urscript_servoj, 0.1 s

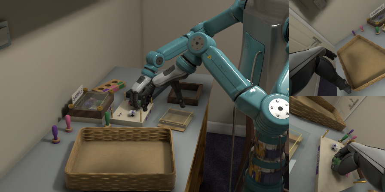R joints 45 44 -63 79 63 -37 -6, 526 -243 824, 0 0 -100, 82 57 0, 7, tips 16 37 123, 24 59 124, 6 59 124. L joints 44 43 -32 123 37 -98 45, 478 233 1056, 0 0 -100, -100 0 0, 96, tips 15 12 123, 21 -106 124, 4 -106 125. Torso joints 377. Base. Camera 609 1219 1547, -6 -91 -42, -100 7 -1
servoj([0.7933, 0.7700, -1.1013, 1.3838, 1.0948, -0.6542, -0.1072]) # right
rq_move(236) # right
set_thumb([0.016, 0.037, 0.123]) # right
set_index([0.024, 0.059, 0.124]) # right
set_middle([0.006, 0.059, 0.124]) # right
servoj([0.7724, 0.7438, -0.5664, 2.1498, 0.6470, -1.7044, 0.7861]) # left
rq_move(0) # left
set_thumb([0.015, 0.012, 0.123]) # left
set_index([0.021, -0.106, 0.124]) # left
set_middle([0.004, -0.106, 0.125]) # left
set_torso([0.377])
set_base([0.000, 0.000, 0.0000])

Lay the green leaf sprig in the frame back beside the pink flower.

servoj([0.7896, 0.7634, -1.1030, 1.3708, 1.0961, -0.6460, -0.1145]) # right
rq_move(255) # right
set_thumb([0.016, 0.041, 0.122]) # right
set_index([0.023, 0.057, 0.124]) # right
set_base([0.000, 0.000, -0.0001])
